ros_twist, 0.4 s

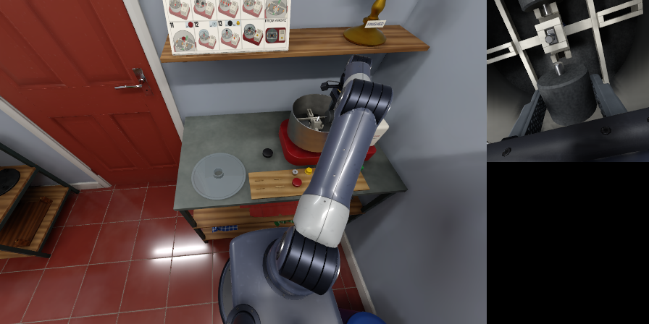R 618 -324 199, 0 1 -100, 100 -2 0, 57. Base. Camera 14 144 773, 57 -6 -82, -11 -99 0

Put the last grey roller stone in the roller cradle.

twist: {linear: {x: 0.002, y: 0.000, z: -0.027}, angular: {x: 0.00, y: 0.00, z: 0.00}}
gripper: {position: 0.046}
cmd_vel: {linear: {x: 0.000, y: 0.000}, angular: {z: 0.000}}
